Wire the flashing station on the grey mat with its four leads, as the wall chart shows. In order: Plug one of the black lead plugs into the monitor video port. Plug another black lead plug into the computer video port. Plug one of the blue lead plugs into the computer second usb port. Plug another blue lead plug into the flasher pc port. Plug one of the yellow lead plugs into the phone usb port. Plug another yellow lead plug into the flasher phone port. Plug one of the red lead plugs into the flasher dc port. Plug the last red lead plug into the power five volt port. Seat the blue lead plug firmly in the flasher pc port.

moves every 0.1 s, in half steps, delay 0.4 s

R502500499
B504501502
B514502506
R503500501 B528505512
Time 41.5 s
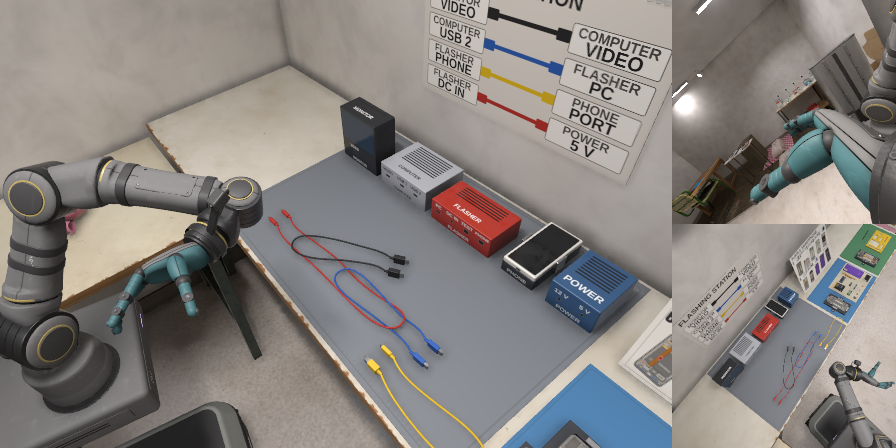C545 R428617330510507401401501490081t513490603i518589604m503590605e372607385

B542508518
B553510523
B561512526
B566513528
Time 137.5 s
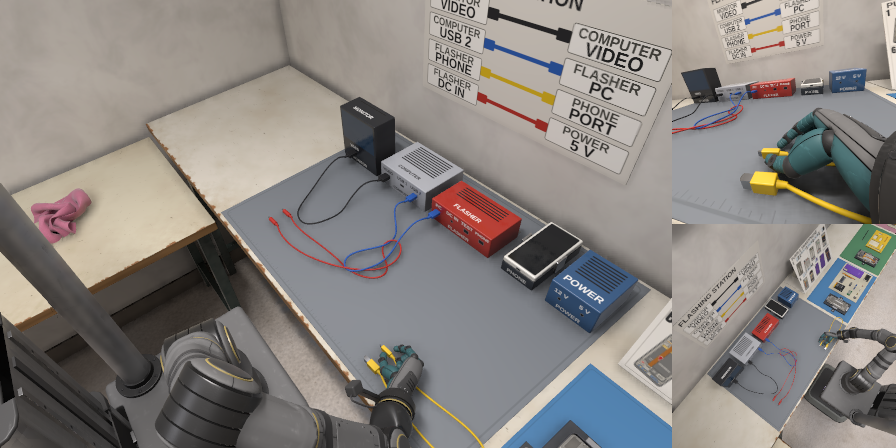C545 R503700358467554578587486547007t517526604i513554605m505536563e452617300

Rt496504500i501496500
Ri501496500
Rt495504500i500496500
Rt495505500i500496501
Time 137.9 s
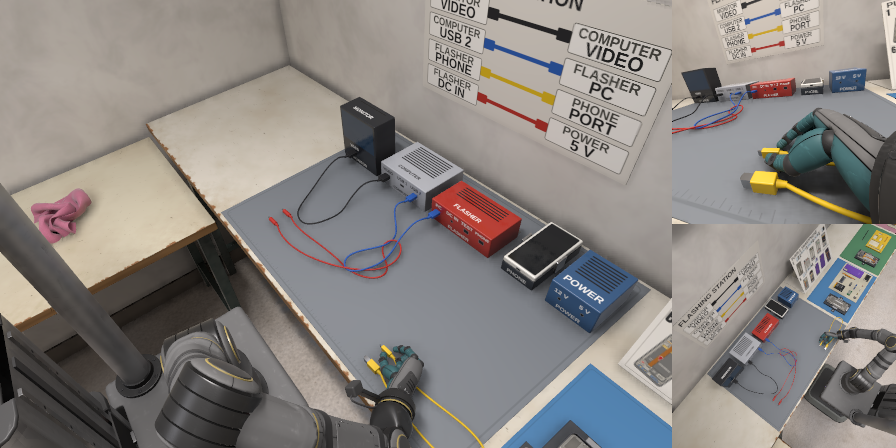C545 R503700358467554577587486547005t517527604i513553605m505536563e452617300

Rt495506499i500496500
Rt496504498i501497498
Rt496508497i501494497m500500498
Rt497512495i502490495m500500497
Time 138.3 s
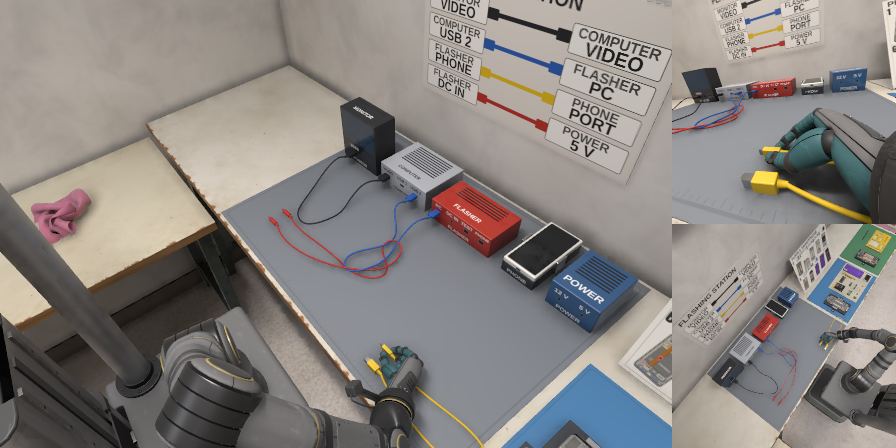C545 R503700358467554577587486547001t517529605i513548605m505536563e453617300

hold
Rm500500497
hold
Rm500500497
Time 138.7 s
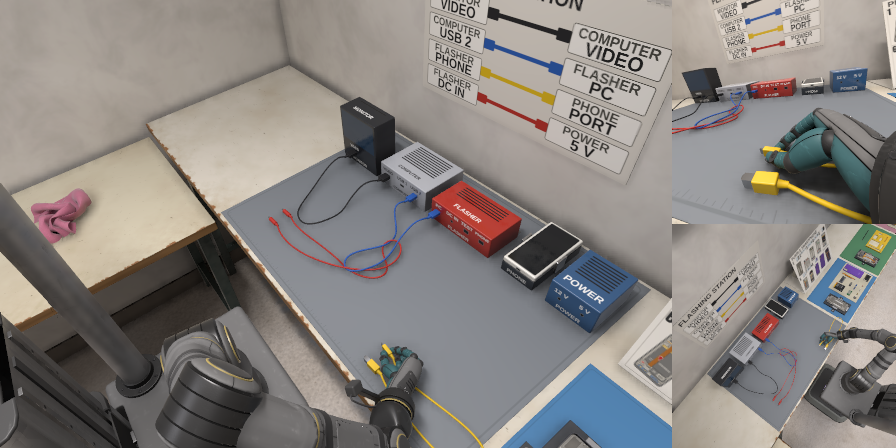C545 R502700358467554578587486547000t517529605i514546605m505537562e453617300

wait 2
R506472506495504504500t497516495i502487495m500500497
R512444510491512510500t497517494i502485494
R522424515483530525500t498514495i502487495
R533422520476546538500t499512496i502488495m500501498
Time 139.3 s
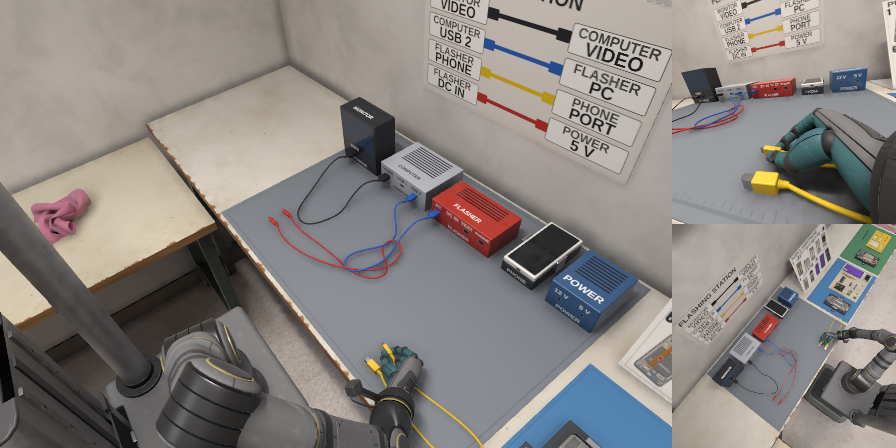C545 R503701358467554578587486547000t518530604i514546605m505537557e453617299

R545434526473560550500t499513495i502486494
R556444533474566558500t500515494i503484493
R569456539480568562500t500516494
R577464543485568565500
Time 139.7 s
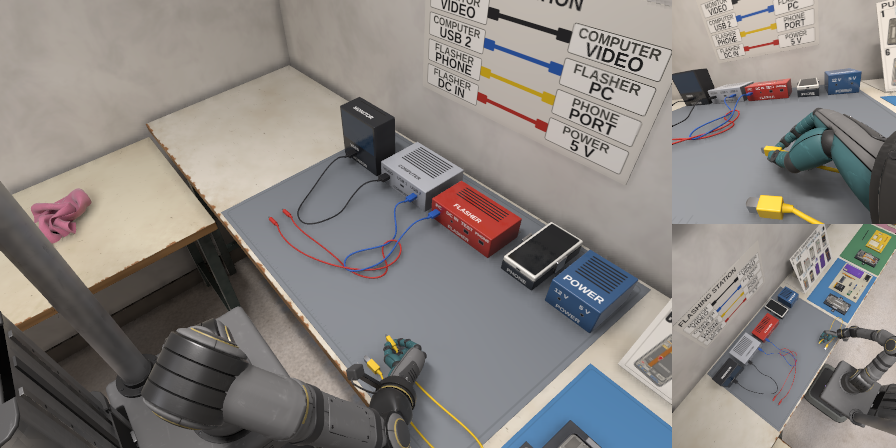C545 R505693359469556577591494540000t516531604i514547605m505537554e449611305

R586474546491570565500
R593482547498570565500
R597492550505572566500
R599500552513572566500
